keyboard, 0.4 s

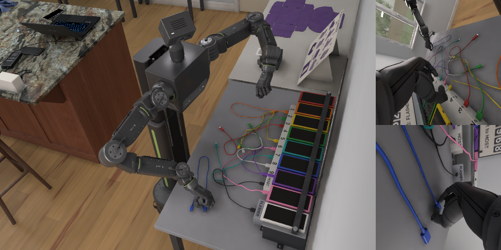R -81 1369 834, -4 83 -56, 100 0 -8, 4, tips 14 28 90, 15 52 91, 5 36 54, -8 33 49, -18 33 44. L 236 1173 1304, 25 94 -25, 71 0 70, 15, tips 14 -20 91, 14 -59 92, 6 -37 62, -8 -34 56, -17 -33 50. Base. Camera 1370, -8 71 70, 99 11 0

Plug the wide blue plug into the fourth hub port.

R> d9 r43 w11 k1 q5 x4 thumb -1 -3 3 index -1 2 3 middle 0 1 -2 ring 0 1 -2 little 0 1 -1 L> s1 x1
